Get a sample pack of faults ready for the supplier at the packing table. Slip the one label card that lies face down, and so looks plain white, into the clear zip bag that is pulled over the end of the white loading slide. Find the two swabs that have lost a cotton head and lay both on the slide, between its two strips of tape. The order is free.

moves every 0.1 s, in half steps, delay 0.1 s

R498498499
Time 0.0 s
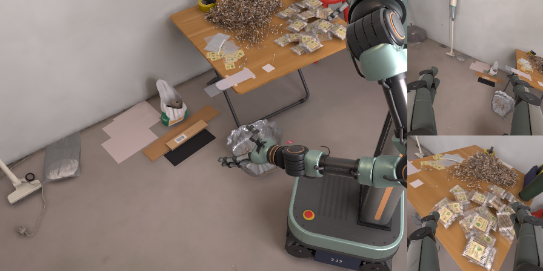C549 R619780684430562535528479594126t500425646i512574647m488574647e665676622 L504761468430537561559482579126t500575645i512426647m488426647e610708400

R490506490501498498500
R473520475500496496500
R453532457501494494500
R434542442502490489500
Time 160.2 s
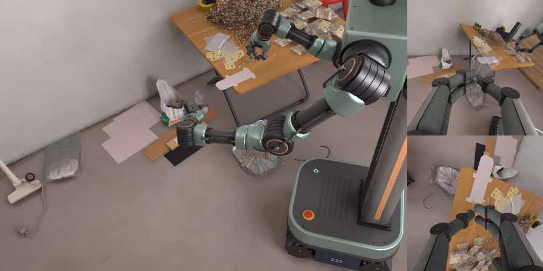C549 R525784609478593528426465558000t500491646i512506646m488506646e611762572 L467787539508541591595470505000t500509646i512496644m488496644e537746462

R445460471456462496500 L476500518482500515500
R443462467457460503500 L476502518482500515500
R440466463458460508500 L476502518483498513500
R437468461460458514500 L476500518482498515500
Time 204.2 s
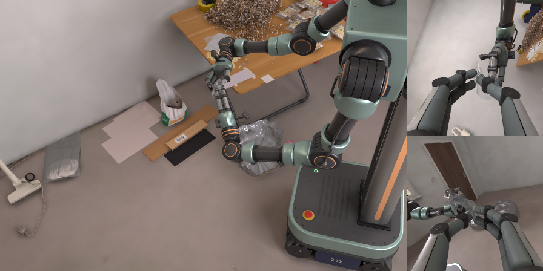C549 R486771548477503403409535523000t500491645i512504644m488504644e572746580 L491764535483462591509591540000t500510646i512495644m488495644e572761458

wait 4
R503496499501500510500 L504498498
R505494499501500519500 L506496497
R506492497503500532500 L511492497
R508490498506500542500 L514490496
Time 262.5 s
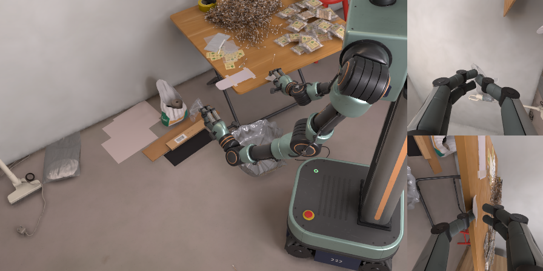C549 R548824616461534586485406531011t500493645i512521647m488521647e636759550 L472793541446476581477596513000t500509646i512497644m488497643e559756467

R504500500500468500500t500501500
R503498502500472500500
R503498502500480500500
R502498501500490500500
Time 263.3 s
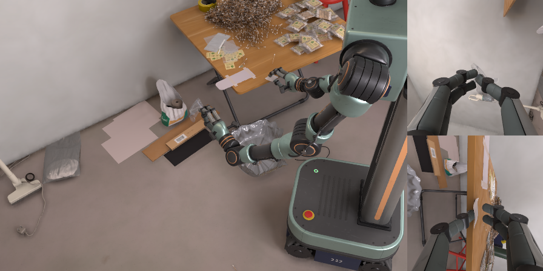C549 R549825616437535570477406526011t500493644i512521647m488521647e646757557 L472793541446476581477596513000t500509646i512497644m488497643e559756467

R502498501502494501500
R502498501502486501500
R503498502500482500500
R502496501500482500500
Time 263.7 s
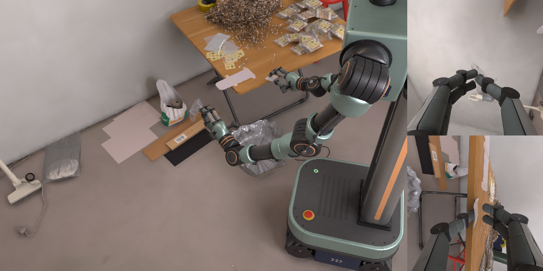C549 R549825616433534566475406524011t500493644i512521647m488521647e648756558 L472793541446476581477596513000t500509646i512497644m488497643e559756467

R502494501500484500500
hold
R500494500
hold
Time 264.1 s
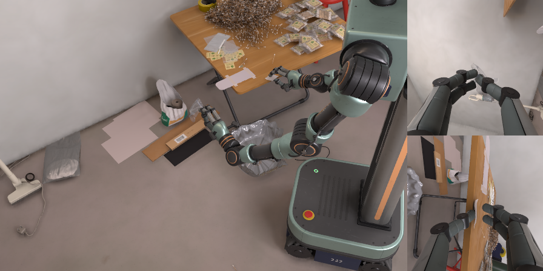C549 R549824616427534559473406522011t500493644i512521647m488521647e651755562 L472793541446476581477596513000t500509646i512497644m488497643e559756467

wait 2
Rt500500501i500491500m500491500
hold
Rt500501501i500492500m500492500
hold
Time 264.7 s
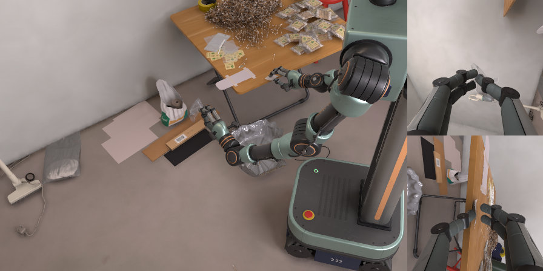C549 R549824616427534559473406522006t500493645i512515647m488516647e651755562 L472793541446476581477596513000t500509646i512497644m488497643e559756467

Rt500500499m500498500
R500498500502498501500t500499499
Rt500498499
R500498500500500500500
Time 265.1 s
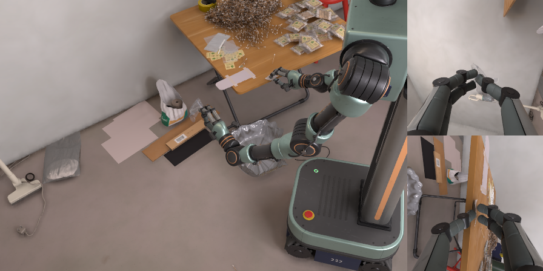C549 R549824616427534559473406521002t500493645i512512647m488512647e651755562 L472793541446476581477596513000t500509646i512497644m488497643e559756467

Rt500499500
R501498498t500501500
hold
hold
Ri500494499m500495499
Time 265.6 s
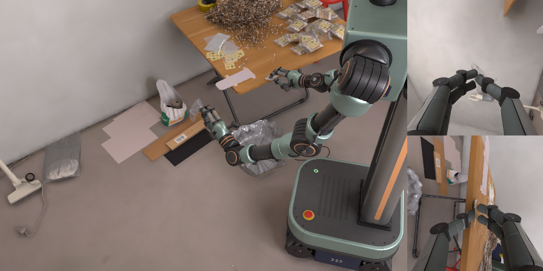C549 R549824616427534559473406521002t500492644i512512647m488512647e651755562 L472793541446476581477596513000t500509646i512497644m488497643e559756467

hold
hold
Ri500498499
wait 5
Ri500497498m500497498
hold
Ri500498499
hold
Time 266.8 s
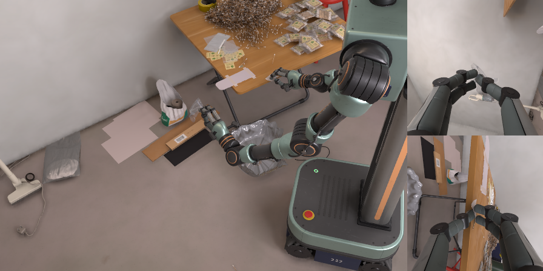C549 R549824616427534559473406521000t500492645i512506645m488506645e651755562 L472793541446476581477596513000t500509646i512497644m488497643e559756467

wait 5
R500492500
R500486500500504500500
R500478500500508500500
R501472498500510500500
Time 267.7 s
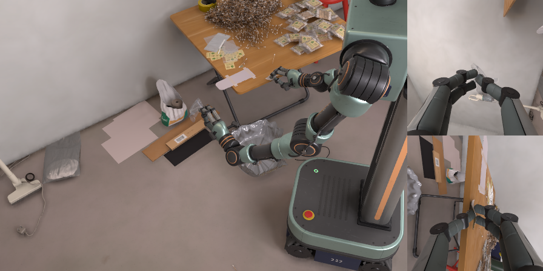C549 R548822616428534561474406522000t500492645i512506645m488506645e651755562 L472793541446476581477596513000t500509646i512497644m488497643e559756467

R500464500500514500500
R500464500500516500500
R498478499
R500492500502504501500
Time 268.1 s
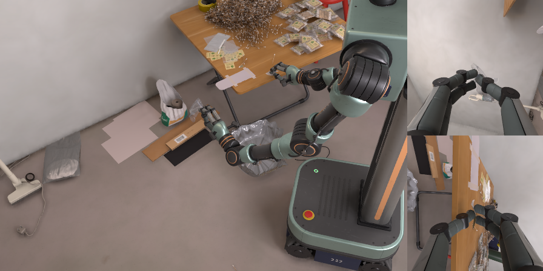C549 R548815616434535567476406525000t500492645i512506645m488506645e652754558 L472793541446476581477596513000t500509646i512497644m488497643e559756467

hold
R501498498
R500496500
R491490508501502498500
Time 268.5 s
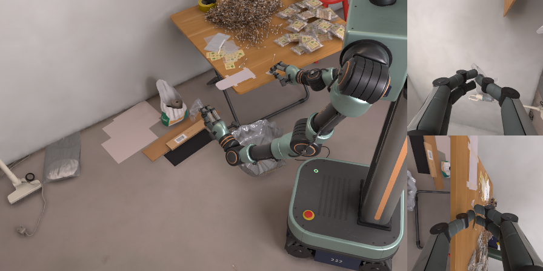C549 R548815616435534568477406524000t500492645i512506645m488506645e652754557 L472793541446476581477596513000t500509646i512497644m488497643e559756467

R479482520501506494500
R465474528502508489500
R456470532502508485500
R453472526497506482500
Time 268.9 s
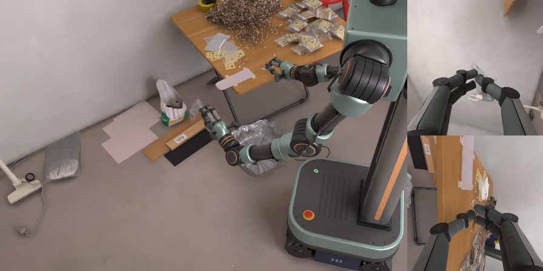C549 R543811621440537571472407524000t500492645i512506645m488506645e648756559 L472793541446476581477596513000t500509646i512497644m488497643e559756467

R451476518493502480500
R449482508491494476500
R448486498487488474500
R445484487484482475500
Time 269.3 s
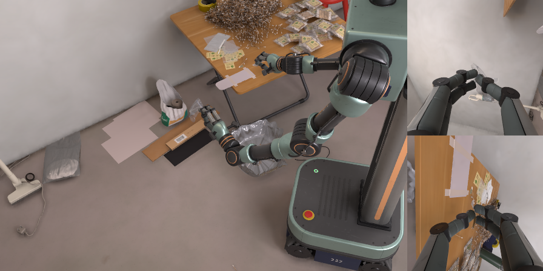C549 R532807624446550568457414529000t500492645i512506645m488506645e639759563 L472793541446476581477596513000t500509646i512497644m488497643e559756467

R444484477483476477500
R439482465482468476500
R440482456479462476500
R440480447480456479500
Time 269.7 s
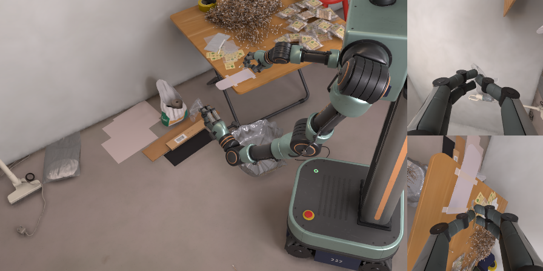C549 R519804618446567551437427528000t500492645i512506645m488506645e629761567 L472793541446476581477596513000t500509646i512497644m488497643e559756467

R440480440480450482500
R444482433480446486500
R445484427478442490500
R452486424478440494500
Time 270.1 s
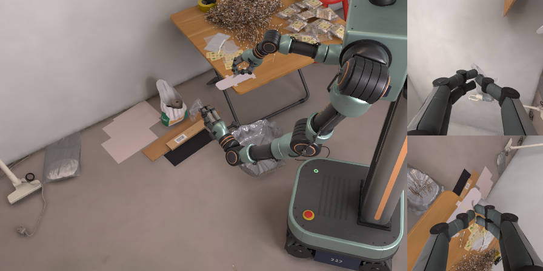C549 R506801604442579519421440511000t500492645i512506645m488506645e618762571 L472793541446476581477596513000t500509646i512497644m488497643e559756467

R454488420478436499500
R458492421478436506500
R461494420479436513500
R467496421476438521500
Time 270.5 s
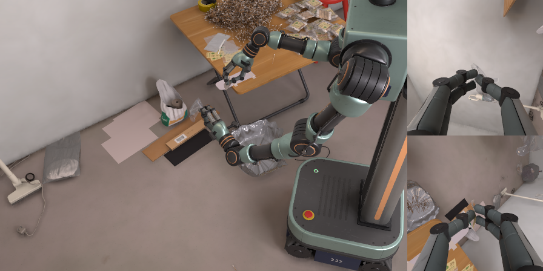C549 R496799585442579478423439483000t500492645i512506645m488506645e608761575 L472793541446476581477596513000t500509646i512497644m488497643e559756467

R469494425475440527500
R472492433474444533500
R471488442474450538500
R474480453474458545500
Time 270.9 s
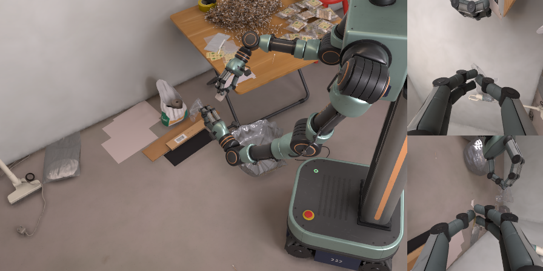C549 R490797569445559440449420468000t500492645i512506645m488506645e599759578 L472793541446476581477596513000t500509646i512497644m488497643e559756467

R474470462475464552500
R479466476479476548500
R482464487483486541500
R487470495487492531500
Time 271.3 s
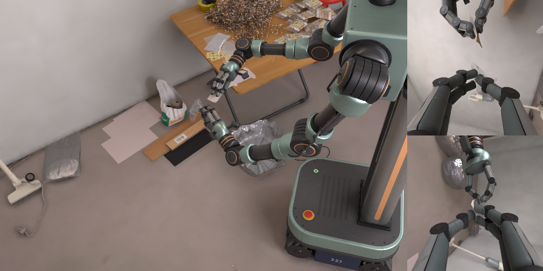C549 R485791561447527420487404476000t500492645i512506645m488506645e589755581 L472793541446476581477596513000t500509646i512497644m488497643e559756467

R492474498491494525500
R498484499
R500494500
R501498498500500500500
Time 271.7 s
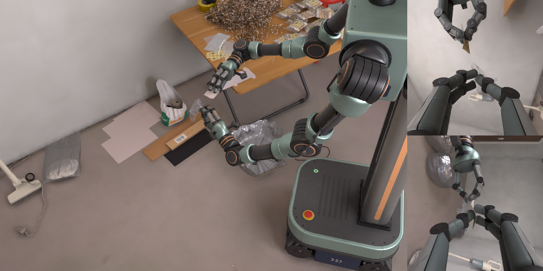C549 R483786561447515417502402482000t500492645i512506645m488506645e585753582 L472793541446476581477596513000t500509646i512497644m488497643e559756467

hold
hold
R499500495506498501500
R496500491511496504500
R493500489518494505500
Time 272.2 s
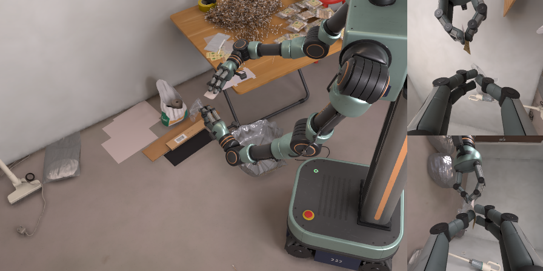C549 R482786560447516417503402479000t500492645i512506645m488506645e585753582 L472793541446476581477596513000t500509646i512497644m488497643e559756467

R493500489519492506500
R493500489519492506500
R494502490518494505500
R496500491512496503500
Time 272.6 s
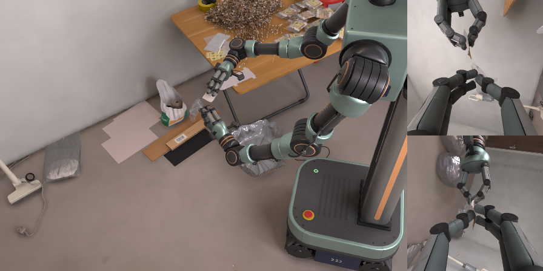C549 R481787558451525417509406466000t500492645i512506645m488506645e582752581 L472793541446476581477596513000t500509646i512497644m488497643e559756467

R497498494508498502500
hold
R501498498
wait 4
R504498498
hold
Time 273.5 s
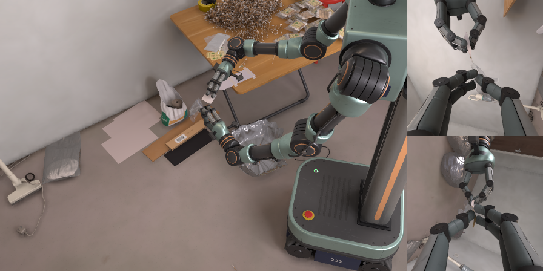C549 R480788557451529417511408462000t500492645i512506645m488506645e582752580 L472793541446476581477596513000t500509646i512497644m488497643e559756467

hold
hold
R498498496502500504500
R495498497506500506500
R493498496505500507500
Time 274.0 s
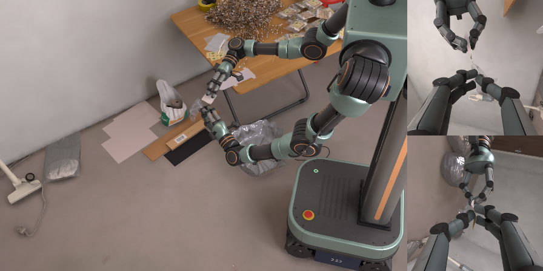C549 R480788557451529418512409461000t500492645i512506645m488506645e582752579 L472793541446476581477596513000t500509646i512497644m488497643e559756467

R493498496503502506500
R496500495502506504500
R496500495501508503500
R496500495501508503500
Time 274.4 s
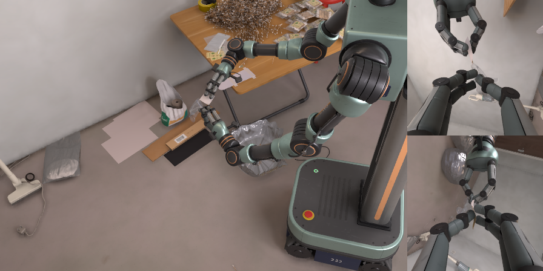C549 R478788556448529419515410458000t500492645i512506645m488506645e582753578 L472793541446476581477596513000t500509646i512497644m488497643e559756467

R496500495501508503500
R498500496501508503500
R499500497501508503500
hold
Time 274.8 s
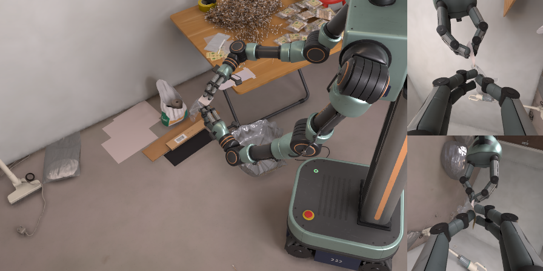C549 R477788555443528423514411457000t500492645i512506645m488506645e584754577 L472793541446476581477596513000t500509646i512497644m488497643e559756467

R501500498500502500500
R500498500
hold
hold
R503498499499504502500
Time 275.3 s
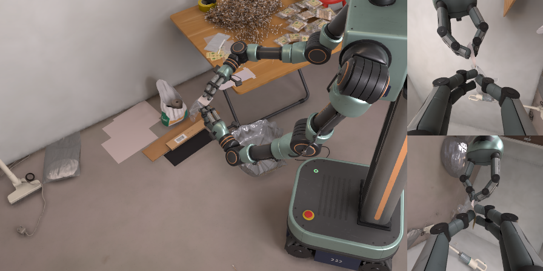C549 R477789555441528424513411457000t500492645i512506645m488506645e585755576 L472793541446476581477596513000t500509646i512497644m488497643e559756467

R503498499501510503500
R503500499501512503500
R501498498500512504500
R501500498500512504500
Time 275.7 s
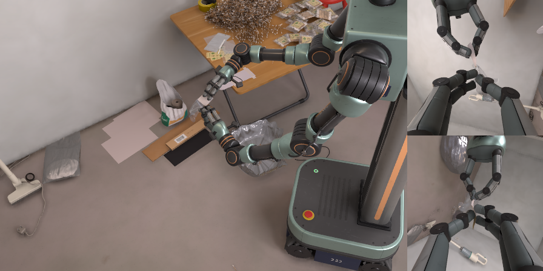C549 R477789556436527428512411456000t500492645i512506645m488506645e588756574 L472793541446476581477596513000t500509646i512497644m488497643e559756467

R501500498500512504500
R502500497501512503500
R502498497499512502500
R502498497499510502500
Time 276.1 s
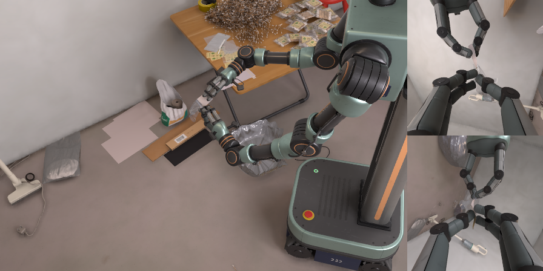C549 R477789555429525434510411455000t500492645i512506645m488506645e592758572 L472793541446476581477596513000t500509646i512497644m488497643e559756467

R502500497499508502500
hold
hold
R500496500500502500500
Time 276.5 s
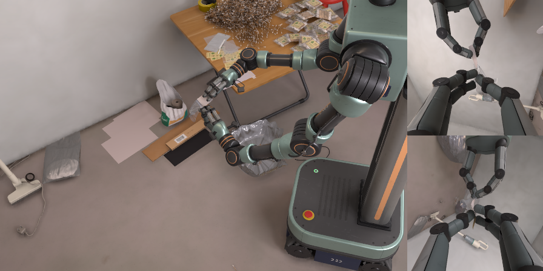C549 R477789555426524438509411455000t500492645i512506645m488506645e595759569 L472793541446476581477596513000t500509646i512497644m488497643e559756467

hold
R501498498
hold
hold
hold
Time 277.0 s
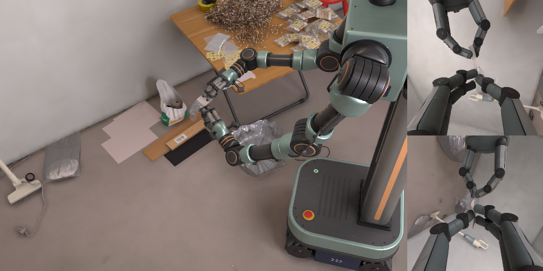C549 R476789555425524438508411455000t500492645i512505645m488506645e595759569 L472793541446476581477596513000t500509646i512497644m488497643e559756467

R502500497499504502500
R500500496498508503500
R501500494499510502500
R499498495498508499500
R499498495497508498500
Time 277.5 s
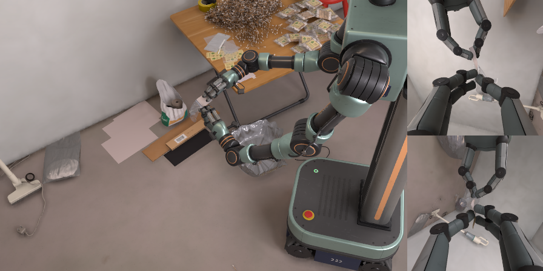C549 R476789555423523441508411456000t500492645i512505645m488506644e597760567 L472793541446476581477596513000t500509646i512497644m488497643e559756467

R498498496494506494500
R498498496493506492500
R498496496493506489500
R499496497495504493500
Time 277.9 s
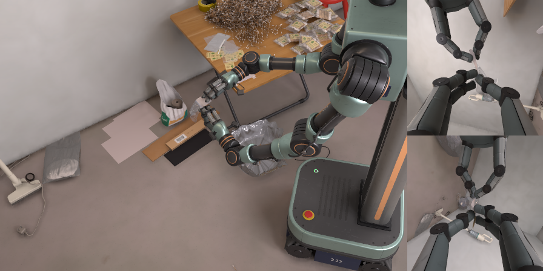C549 R475789554420524445501409459000t500492645i512505645m488506644e597760565 L472793541446476581477596513000t500509646i512497644m488497643e559756467

hold
hold
R500498500499500495500
R500498500495502488500
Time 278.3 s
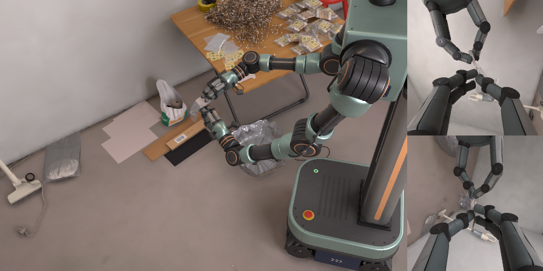C549 R475789554420525446497408461000t500492645i512505645m488506644e597760564 L472793541446476581477596513000t500509646i512497644m488497643e559756467

R498496499493504484500
R498498499493504484500
R498498499493502484500
R498498499493502484500
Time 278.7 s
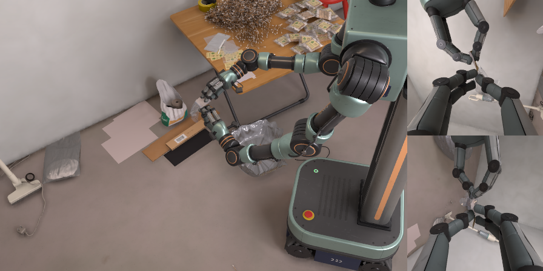C549 R475789554422531446487407465000t500492645i512505645m488506644e596760564 L472793541446476581477596513000t500509646i512497644m488497643e559756467

R497496498493502484500
R498496496493502484500
R497496498494502487500
R497498498496502491500
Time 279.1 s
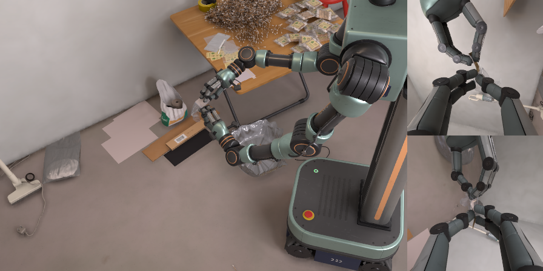C549 R474789553425538445475408470000t500492645i512505645m488506644e594759564 L472793541446476581477596513000t500509646i512497644m488497643e559756467

R499498497499500495500
hold
R500496500500500500500
hold
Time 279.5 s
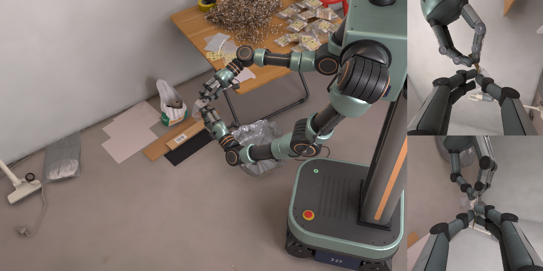C549 R473789553427540445471409472000t500492645i512505645m488506644e593759564 L472793541446476581477596513000t500509646i512497644m488497643e559756467

R503498499
R505498499505500507500
R507498500510498515500
R507498500511498518500
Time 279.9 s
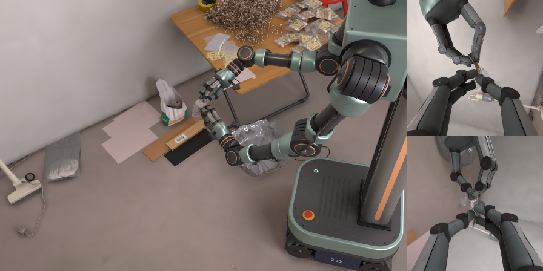C549 R474789553426539446474408470000t500492645i512505645m488506644e593759564 L472793541446476581477596513000t500509646i512497644m488497643e559756467

R507500500511500518500
R504498500507500516500
R504498500506500513500
hold
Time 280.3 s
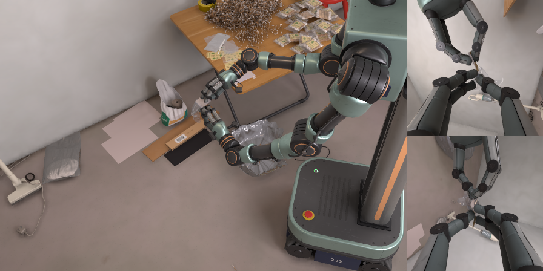C549 R475789553422533448486408464000t500492645i512505645m488506644e597760563 L472793541446476581477596513000t500509646i512497644m488497643e559756467

R503498499
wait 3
L500498500501500498500
R500496500501502498500 L500498500500502496500
R499496502501502494500 L501498503500502493500
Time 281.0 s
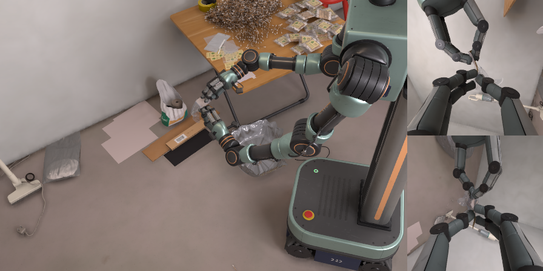C549 R475789553421532448487408463000t500492645i512505645m488506644e597760563 L472793541446476581478597513000t500509646i512497644m488497643e559756467

R499498502499504490500 L501498503501502491500
R498498503499504486500 L500498504500504488500
R498496503500504484500 L499500506500506484500
R496494507499506481500 L497498505499506481500
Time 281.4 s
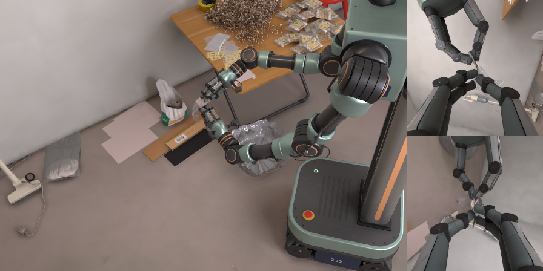C549 R474789554423539450478410463000t500492645i512505645m488506644e596760562 L472794542447481583486598514000t500509646i512497644m488497643e560757467

R498498508500508479500 L497498505498506480500
R498498508500508477500 L498498508499508478500
R495496509498508476500 L497500510501508475500
R492496509499508474500 L494500510499508474500
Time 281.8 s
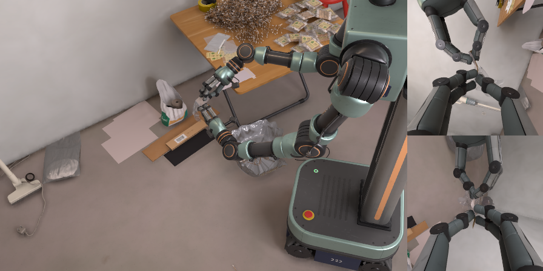C549 R473789556427551454462415465000t500492645i512505645m488506644e593759562 L471794544449490585503599514000t500509646i512497644m488497643e562757467

R493498508500508472500 L494500510499510474500
R493496508500510472500 L494500510500510472500
R492496509500510472500 L494500510498510471500
R491498511500510472500 L494498510498510471500
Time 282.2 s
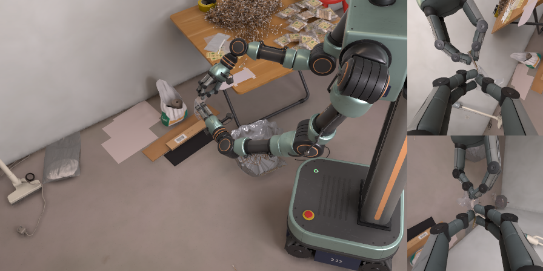C549 R472789558436565459443424469000t500492645i512505645m488506644e587757562 L469795546454500589523596513000t500509646i512497644m488497643e561757467

R491498511498508471500 L494500510499510469500
R492498509498508471500 L494500510500508472500
R492498509500510472500 L494500510499508474500
R492498509499508474500 L494502510499510474500
